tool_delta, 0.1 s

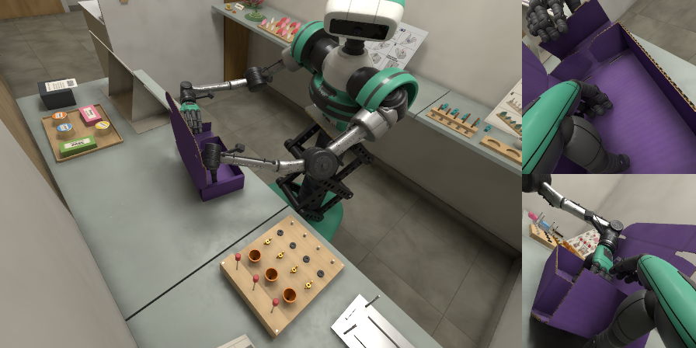R -178 678 828, 20 69 -70, 22 -72 -65, 96, tips 15 -13 123, 21 104 124, 4 104 125, -12 105 122, -28 103 102. L -113 738 669, 6 100 4, 49 0 -87, 67, tips 14 -3 124, 21 -86 125, 5 -83 123, -13 -88 122, -27 -88 110. Base. Camera 1574, 8 73 68, 99 -11 0

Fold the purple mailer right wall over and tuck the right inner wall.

R503520504498505497500t500502501m500500500r500500500 L500502513499502500499t501496501i500500500m500497502r500500500l500499499
